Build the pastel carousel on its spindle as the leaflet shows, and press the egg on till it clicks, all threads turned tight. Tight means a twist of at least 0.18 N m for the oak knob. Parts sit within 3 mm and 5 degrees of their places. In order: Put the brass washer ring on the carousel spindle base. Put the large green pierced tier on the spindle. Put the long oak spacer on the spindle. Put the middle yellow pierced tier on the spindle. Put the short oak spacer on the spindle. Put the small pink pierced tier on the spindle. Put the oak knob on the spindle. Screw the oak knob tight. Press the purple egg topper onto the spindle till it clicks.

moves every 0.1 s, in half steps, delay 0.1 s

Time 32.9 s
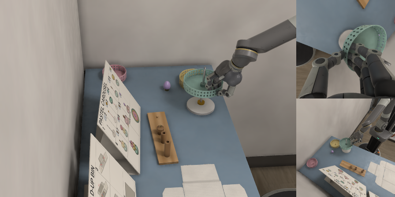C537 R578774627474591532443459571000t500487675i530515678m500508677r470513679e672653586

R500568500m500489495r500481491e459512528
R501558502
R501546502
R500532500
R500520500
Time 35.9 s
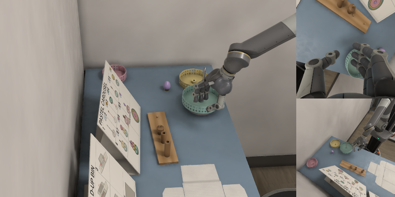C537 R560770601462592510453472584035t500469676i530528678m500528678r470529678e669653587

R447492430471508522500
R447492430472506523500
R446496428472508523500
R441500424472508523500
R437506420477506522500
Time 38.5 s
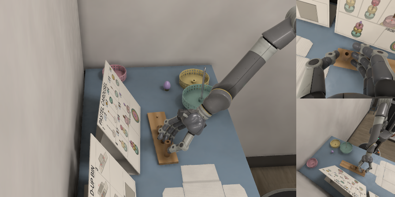C537 R523787560432571482470495595035t500469676i530528678m500528678r470529678e637668592

Rt500504499i500498500m500499500r500498500
Rt500503500i500498500m500498500r500497500
Rt500502500i500499500m500499500r500499500
Rt500506498i500496499m500496499r500495499
Rt500509498i500494499m500494499r500494499
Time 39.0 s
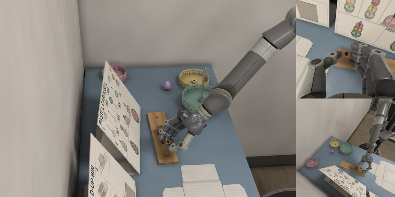C537 R523787560432571482470495595023t500476676i530522678m500523678r470522678e637668592

Rt500501500i500499500m500499500r500499500
Rt500503500i500499500m500497500r500499500
Rt500505498i500499499m500494498r500499499
R501498502t500508497i500497499m500493498r500497499
R500486500
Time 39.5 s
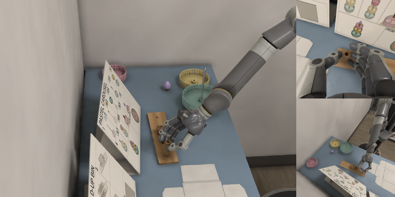C537 R523787560432571482470495595020t500479676i530518677m500522678r470518677e637668592

R500472500t500508497i500497499m500492497r500497499
R500462500m500492498
R500458500t500507498
R498458501i500499500
R500464500m500491497
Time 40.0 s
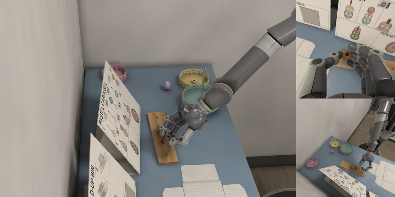C537 R523778560432571482470495595019t500481675i530515676m500523679r470515676e643664590

R500478500
hold
hold
hold
R501482502
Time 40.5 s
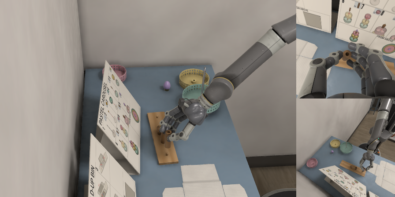C537 R523775560432571482470495595019t500481675i530515676m500523679r470515676e645663589

R501462504
R507440512500502500500
R513424520500504500500
R518416534500504500500
R524416545502504499500m500490497r500499500
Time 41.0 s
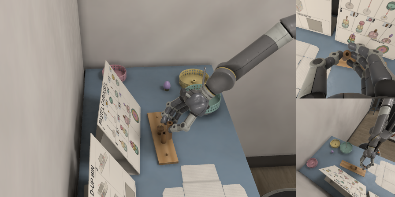C537 R525760564431571484472495596019t500481675i530515676m500523679r470515676e657657587

R528422557502504499500
R534428565500504500500
R537436572499506498500
R539444576500506497500
R540450577502506499500
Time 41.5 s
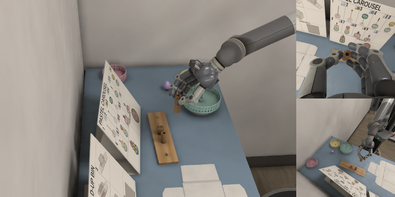C537 R534740582431571488477494597019t500481675i530515676m500523678r470514676e674652584

R541456582502506499500
R544460585502508499500
R542466586500508500500
R543470588500506500500
R546474591502506499500
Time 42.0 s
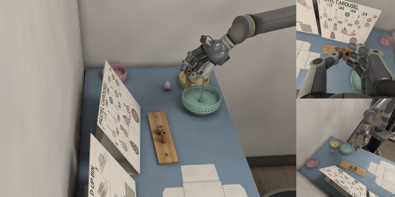C537 R546728604430571493483493598019t500481675i530515676m500523678r470514676e684651578

R546478591502506499500
R546482588500506497500
R546488591
R546494591500504500500
R542504583500504500500
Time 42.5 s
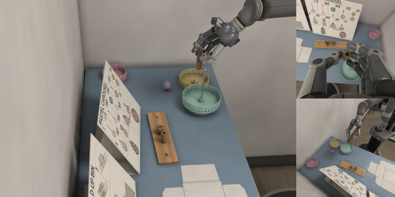C537 R559723630431572497488493599019t500481675i530515676m500523678r470514676e687651579

R536514571502504499500
R522526546
R512536523500502500500
R504536509m500489496
R501532502
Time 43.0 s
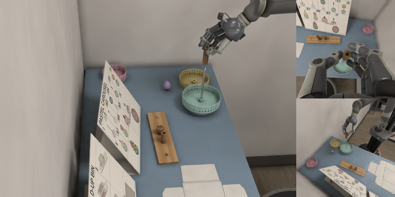C537 R566729643431572498490493599019t500481675i530515676m500523678r470514676e685651583

R500520500
hold
R502500499
hold
hold
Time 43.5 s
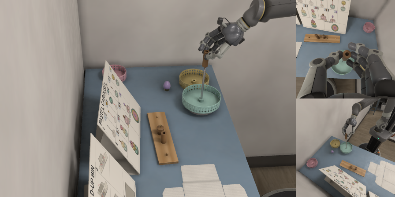C537 R566733643431572499490492599018t500481675i530515676m500522678r470514676e684651583

R500502500
R500506500497500500500
R500512500
R501516502
R502518499
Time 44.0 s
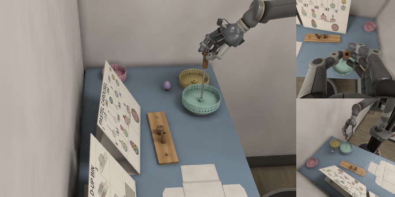C537 R566736643431572498490494599018t500481675i530515676m500522678r470514676e683651584

R500518500
R500518500
R500518500
hold
hold
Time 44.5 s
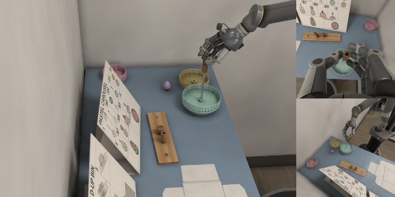C537 R566740643431572498490494599018t500481675i530515676m500522678r470514676e682651585

R500500500
hold
R500504500
R500516500
R500532500
R500548500
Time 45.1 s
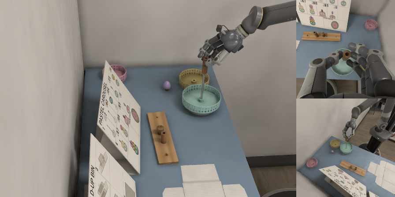C537 R566744643431572498490494599018t500481675i530515676m500522678r470514676e681651587

R500560500
R500564500
R502564499e485508534
R502564499
R501564502
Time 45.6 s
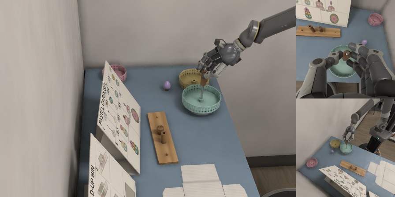C537 R566763643431572498490494599019t500481675i530515676m500523678r470514676e676653595

R499564498
R502562499
R502550499
R500540500
R500528500
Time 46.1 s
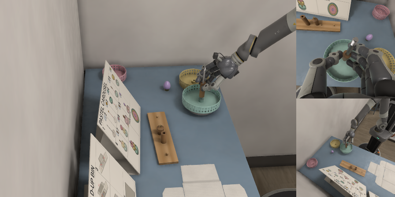C537 R566777643431572498490494599019t500481675i530515676m500523678r470514676e671657605

R500518500
R502508499
R502504499
hold
hold
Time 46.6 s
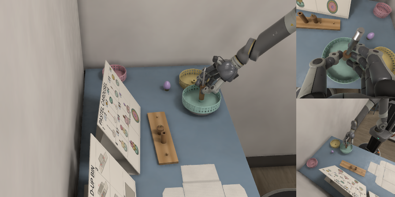C537 R566779643431572498490493599018t500481675i530515676m500522678r470514676e670657607

Rt500504499m500491498
Rt500501500m500497499
R500502500499500498500t500499500i500501500m500501500r500501500
Rt500498500i500502500m500502500r500502500
Rt500497500i500504500m500503500r500504500
Rt500496500i500505500m500504500r500505500
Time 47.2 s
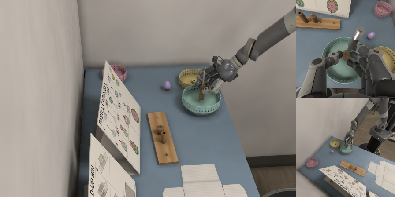C537 R566779643431572497490494599023t500479676i530517676m500525678r470515676e670657607

Rt500491500i500510501m500507500r500511501
Ri500509501m500504500r500510501
Ri500507501m500501500r500508501
Ri500504501r500505501
R502498499
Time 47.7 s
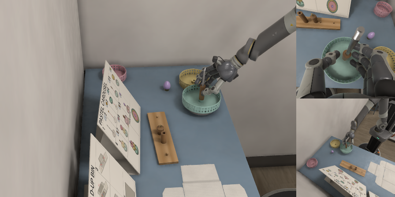C537 R566779643431572497490494599036t500470676i530527677m500529678r470527677e670657607

R512486499
R523470500
R530462503i500501500
R530462507502498496500t500504500i500496500m500495500r500496500
R522468523504492492500t500505500
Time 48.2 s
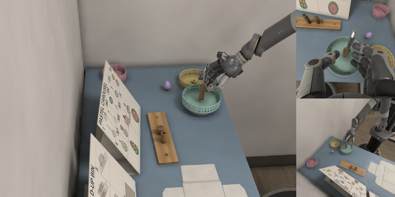C537 R572771644432573498490493599035t500470676i530528678m500528678r470528678e675654599

R513478540506486485500m500495500r500495500
R505492554510484480500t500501500i500499500m500499500r500499500
R502498556513480478500t500504499i500498500m500497499r500498500
R500500550516480478500t500501500i500499500m500499500r500499500
R500504547518480477500t500505498i500498499m500497499r500498499
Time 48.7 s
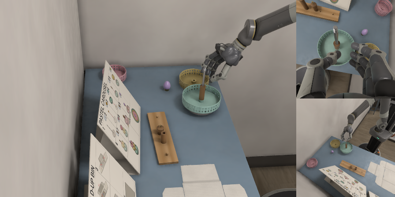C537 R574769657446584496472486595024t500475675i530523678m500523678r470523678e672656603

R500506540519480478500t500499500i500501500m500501500r500501500
R498506537520480480500t500502500i500499500m500499500r500499500
R499506536521480482500t500505499i500497500m500498500r500497500
R499508536521480482500t500508498i500496499m500496499r500496499
R499514536522480483500t500498501i500500501m500501500r500500501
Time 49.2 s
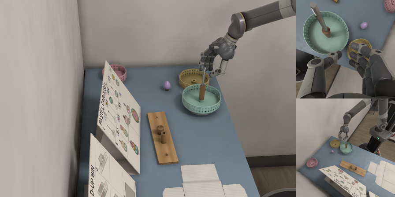C537 R575771668463593504451477584018t500480674i530521677m500521678r470521677e665659607

R498518537524480485500i500502501r500502501
R497524540524480485500
R497530540525482486500
R500542533523484490500
R500548520520486493500
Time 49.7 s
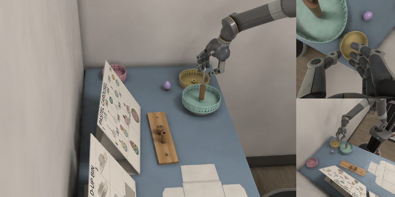C537 R574779679473595518433468567023t500476676i530522678m500523678r470522678e657663610

R500546510512492496500
R500538503506496498500
R502522499
hold
hold
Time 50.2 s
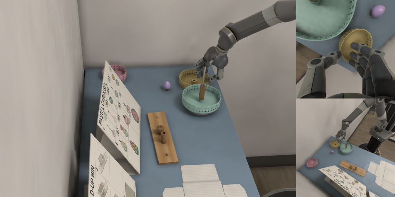C537 R574787680474594523429466562024t500476676i530522678m500523678r470522678e653665612

hold
R502516499
R503532498
R502542496498502501500
R502542496
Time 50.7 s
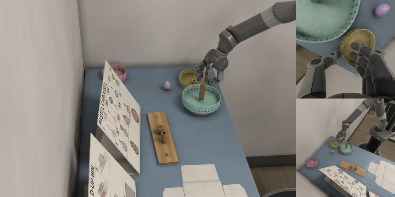C537 R575793680474594522430466562024t500476676i530522678m500523678r470522678e651666614

R502536499500500500500
R500530500
R500516500
hold
R502500499
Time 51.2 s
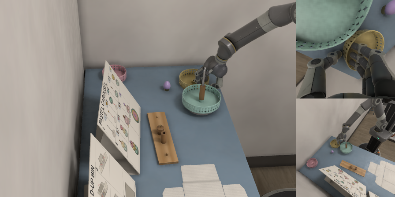C537 R575799679474594522430466562024t500476676i530522678m500523678r470522678e649669616

Rt500504500i500495500m500497500r500495500
Rt500505500m500496500
Ri500495500r500494500
Rt500505500i500494500m500496500r500494500
Rt500505500m500496500r500500499
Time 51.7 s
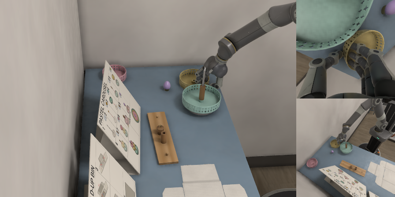C537 R575799679474594522430466562015t500480676i530517678m500519678r470517679e649669616

Rt500505500i500494499m500496500
R500500500t500505500i500499499m500496500
Rt500499500m500496500r500501500
Rt500499500m500496501r500501501
Rm500496501
Rm500495500
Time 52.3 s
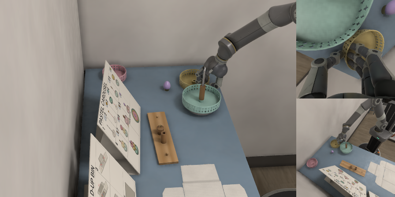C537 R575799679474594522430466562006t500483676i530515678m500513678r470519678e649669616

Rt500501500m500499500r500499500
Rt500509497i500496499m500497498r500495498
Rt500513495i500494498m500495498r500493498
R500498500m500495498r500494498
R500486500t500513494i500492497m500495498r500493498
R500472500t500515493i500490496m500494497r500492497
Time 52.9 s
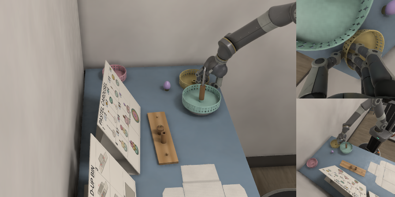C537 R575798679474594522430466562000t500486675i530515678m500508677r470517678e649668615

R500460500501500502500t500516493m500493497r500491497
R500456500502500503500t500516493i500488496m500492497
R502456499502500503500t500518491i500487495m500491496r500489496
R500462500505500504500t500520490i500486494m500489495r500487495
R500478500t500523488i500485493m500488494r500486494
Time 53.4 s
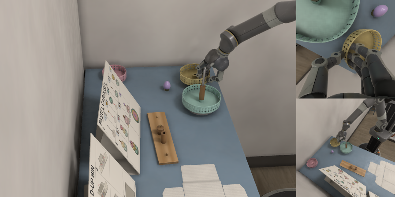C537 R575787679472593525430463562000t500487675i530514678m500508677r470517678e654664611

Ri500485494
Rm500489495
hold
R500496500
R500482500501498502500
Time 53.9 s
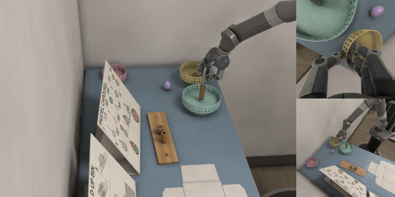C537 R575787679472593525430463561000t500487675i530514678m500508677r470516677e654664610

R499462498501496502500
R494440495500494500500
R488424491500490500500
R482414486500486500500
R476408481501484502500
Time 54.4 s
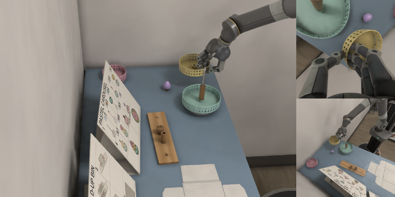C537 R572770678470593523426463556000t500487675i530514678m500508677r470516677e661660606

R470408473500480503500
R468412467498478501500
R468414461500476500500
R470416453501474502500
R476418448501474502500
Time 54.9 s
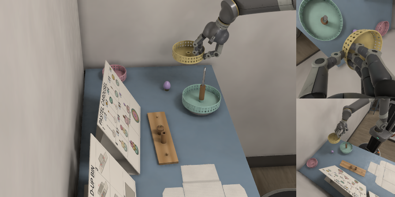C537 R564745667465592516416462538000t500487675i530514678m500508677r470516677e666657600

R486424441498474501500
R504432435498476501500t500522489i500484493r500487495
R524444432501478502500
R552464436501480502500
R571486444498482501500
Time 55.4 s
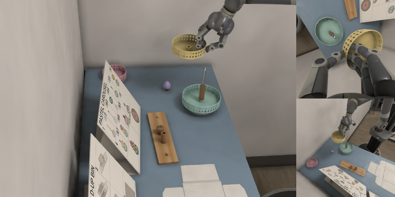C537 R568729649462592508410461518000t500487675i530514678m500508677r470516677e676652590

R576512461497484500500
R571534474497488500500
R548546487498492501500
R524548495500496500500
R507542500499498498500
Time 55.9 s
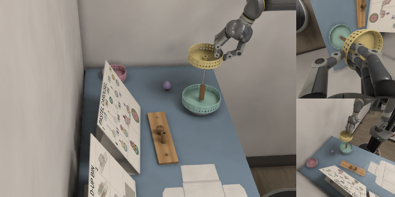C537 R583737643461592504409460509000t500487675i530514678m500508677r470516677e686651581

R500532500
R500516500
R502504499
hold
hold
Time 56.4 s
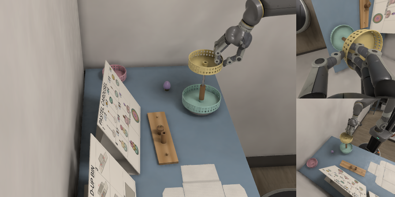C537 R583742643461592503408461509000t500487675i530514678m500508677r470516677e685651582

R501502502
R503506500
R502512499
R502516499
R500518500
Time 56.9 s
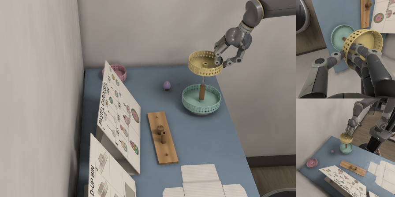C537 R583745643461592503408461509000t500487675i530514678m500508677r470516677e684651582

R500516500
R500516500
R502516499
hold
R500502500
